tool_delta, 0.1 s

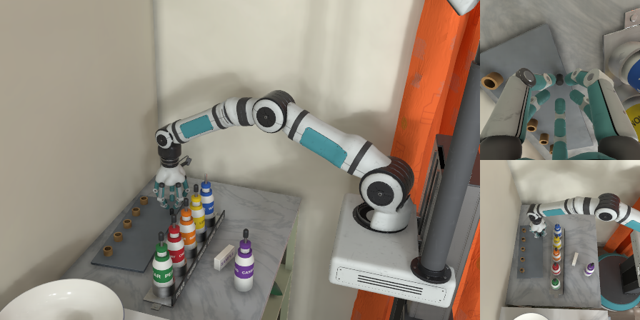R -205 933 1449, 0 100 0, 6 0 -100, 33, tips 0 -24 146, 24 -8 146, 14 20 147, -14 20 147, -23 -8 147. Base. Camera 995, 2 46 89, 100 -4 0

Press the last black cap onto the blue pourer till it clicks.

R499500522500500500491t500505500i495501500m497495500r503495500l505502500 B500500500
